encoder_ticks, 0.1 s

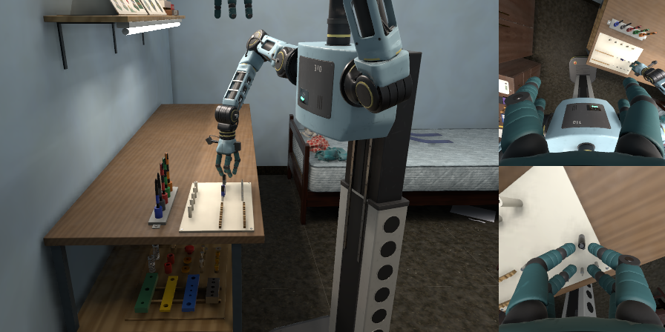R joints 12 103 -62 128 -114 44 -6, 249 -402 58, 0 0 -100, -71 -71 0, 17, tips 19 -16 131, 19 16 131, -19 16 131, -19 -16 131. L joints 162 6 -120 67 -19 107 -37, 348 17 620, 0 0 -100, 0 -100 0, 112, tips 19 66 131, 19 -66 131, -19 -66 131, -19 66 131. Torso joints 787. Base. Camera 635 983 614, -30 -89 -35, -95 32 0
2186,3220,1342,3502,751,2545,1985,17,19,-16,131,19,16,131,-19,16,131,-19,-16,131,3891,2112,686,2815,1830,3269,1625,112,19,66,131,19,-66,131,-19,-66,131,-19,66,131,787,0,0,2048

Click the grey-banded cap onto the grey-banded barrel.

2178,3198,1336,3485,728,2540,1990,17,19,-16,132,19,17,131,-19,16,131,-19,-16,131,3892,2112,686,2815,1830,3269,1625,112,19,66,131,19,-66,131,-19,-66,131,-19,66,131,787,0,0,2048
